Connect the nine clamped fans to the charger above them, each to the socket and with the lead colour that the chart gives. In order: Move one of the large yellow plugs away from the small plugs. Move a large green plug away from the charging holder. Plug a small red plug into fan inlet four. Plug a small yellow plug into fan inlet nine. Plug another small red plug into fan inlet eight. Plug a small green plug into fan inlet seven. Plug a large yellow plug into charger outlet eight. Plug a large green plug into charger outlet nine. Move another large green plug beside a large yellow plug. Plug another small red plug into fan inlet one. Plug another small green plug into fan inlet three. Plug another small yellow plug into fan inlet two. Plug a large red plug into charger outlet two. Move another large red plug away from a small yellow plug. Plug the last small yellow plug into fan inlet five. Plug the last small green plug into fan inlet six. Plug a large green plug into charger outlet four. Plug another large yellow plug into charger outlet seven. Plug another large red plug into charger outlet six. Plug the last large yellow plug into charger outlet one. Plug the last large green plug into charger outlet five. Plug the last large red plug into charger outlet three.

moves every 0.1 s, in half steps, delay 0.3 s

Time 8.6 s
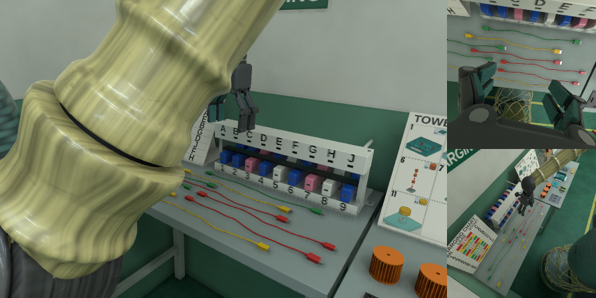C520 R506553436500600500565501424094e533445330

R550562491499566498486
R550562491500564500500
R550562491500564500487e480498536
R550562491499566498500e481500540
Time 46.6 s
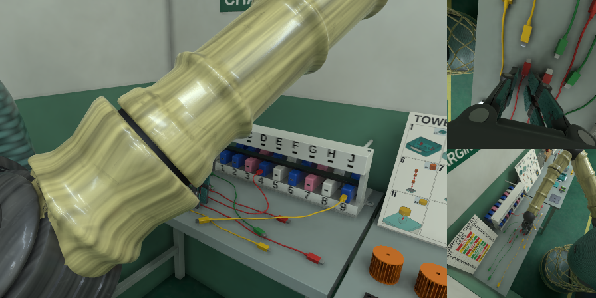C520 R482605436496600504563500577023e548474362

hold
R500502500500500500496
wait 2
R500488500500502500490
R502472499500504500500e505492481
R506446498500514500500e505480464
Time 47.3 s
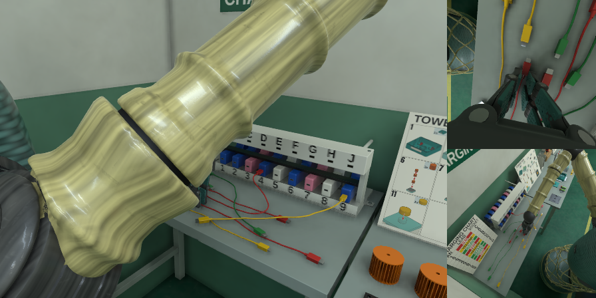C520 R482605436496600504563500577012e548474362

R516428496500526500500e501466448
R541434488500542500500e506462433
R572454480500556500500e515470423
R602476475500562500500e522482416
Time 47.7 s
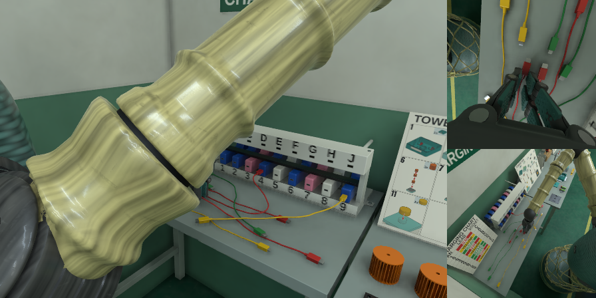C520 R483597436496600504569500572012e548472358

R616492471500562500500e523492418
R621500469502564499500e522496420
R621500469501564497500e517494429
R623500468499564498500e513496435
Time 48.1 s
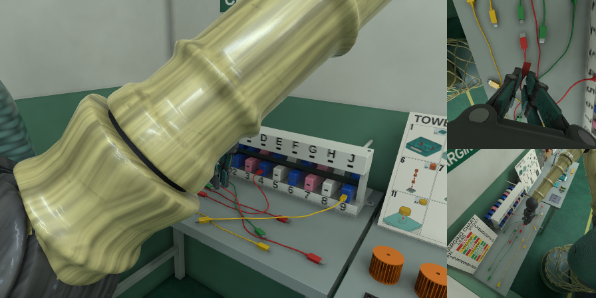C520 R504588430498600507595500533012e553466336

R621500469499564498500e509496441
R621500469499564498500e505496447
R620500472499562496500e504496455
R612504479499556496500e503500471
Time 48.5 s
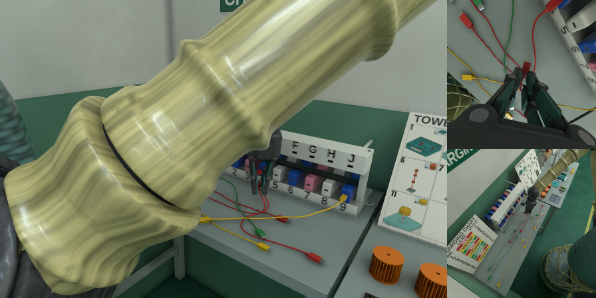C520 R527588424501600508600500491012e556466324

R599510489499548498500e502502488
R575516505499532498500e504506509
R549518519500516496500e504508526
R528516521e502506527
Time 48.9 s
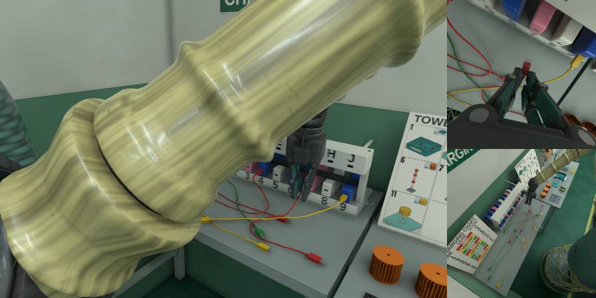C520 R552589419504600507586500450012e558467314

R513510516
R505504507500500500500
R501500502
hold
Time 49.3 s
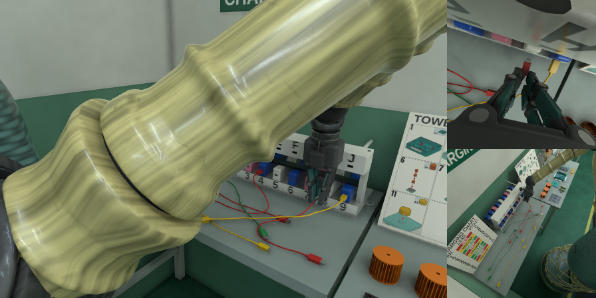C520 R562592422507600506580498440012e559469317

hold
hold
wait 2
R500498504
R501498508
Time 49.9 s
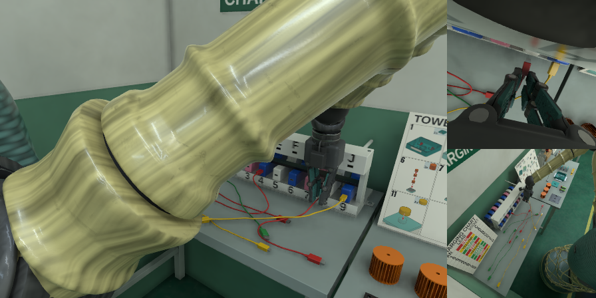C520 R562592422506600506580499440012e559469318

R504498509
R506500509502500499500
R506500509504500499500
R506500510505500496500
R507502512505500496500
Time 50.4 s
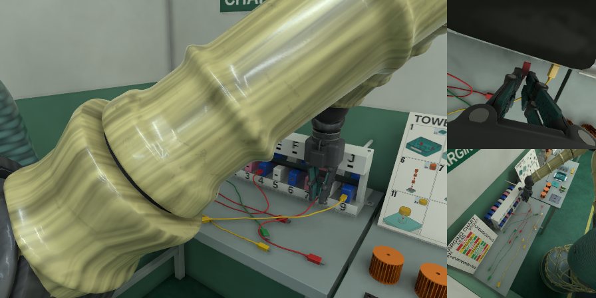C520 R562592423506600506580498440012e559469319

R508500514
R510500515
R510500515
R501500502502500499500
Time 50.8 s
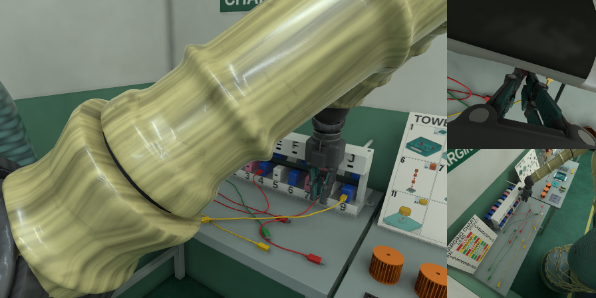C520 R563593424508599508580499440012e559469320

hold
hold
hold
hold
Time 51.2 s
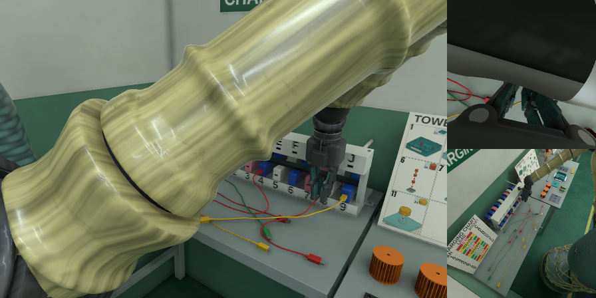C520 R564593425507599508580499440012e559469320

hold
R498500501501498497500
R497500499
R497500499502500499500
hold
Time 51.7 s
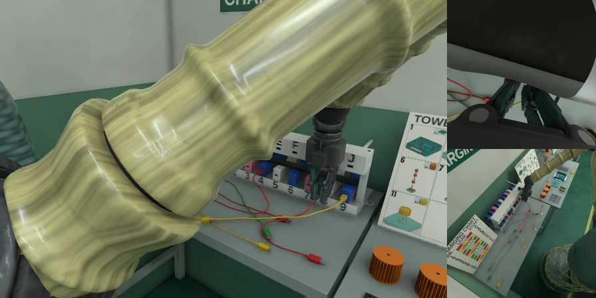C520 R564593425508599508580499440012e559469320

hold
R497498499500500500511
hold
hold
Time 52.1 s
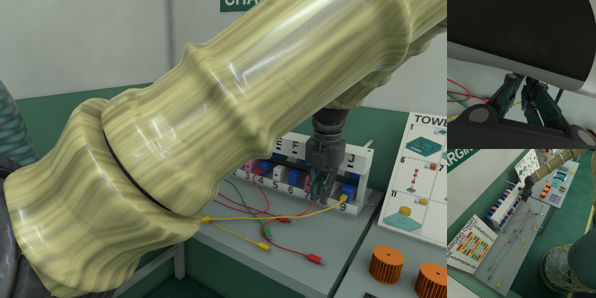C520 R564593425508599510580499440012e559468320

hold
R497496499
R493488494
R483478494498494501500
R468470500497484499500
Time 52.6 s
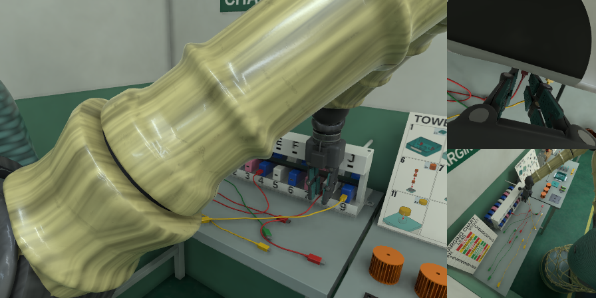C520 R563593425508599510580499440023e559468319

R447474519497470497500e495494509
R430484545497452497500
R418494565497440497503
R412498571496436495500e490508573
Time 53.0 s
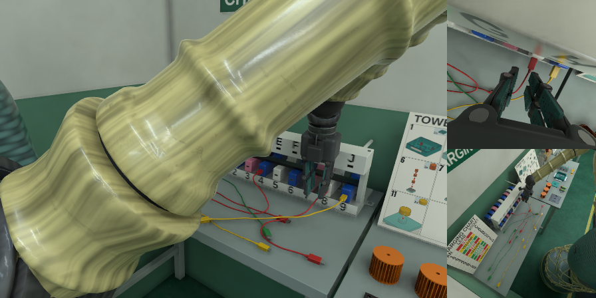C520 R559588424508599509585498447023e557466318

R408498573496434495500e491512575
R410498570499434496500e488512574
R409500573500432496500e485512575
R408502571500434496500e481514576
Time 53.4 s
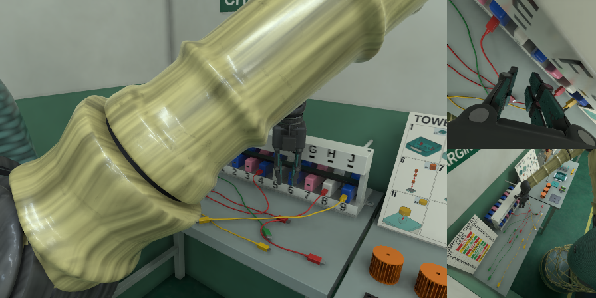C520 R541586438507599509599494488026e556467329

R406506572500436496503e478518580
R405512575500438496500e474522586
R404520579502442495504e469526590
R403526582503444497500e468532592
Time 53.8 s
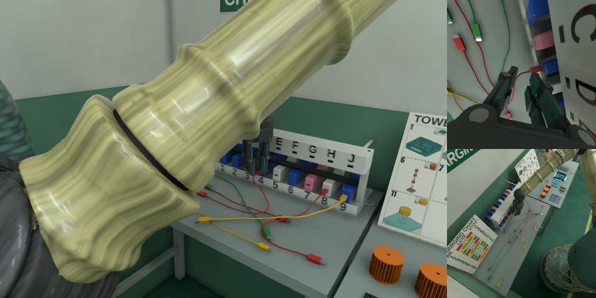C520 R521587454506599510592490537026e552469346

R413532573503452497500e469534585
R432540557504462499500e474534571
R459540538504476499500e484530547
R485530523502488499500
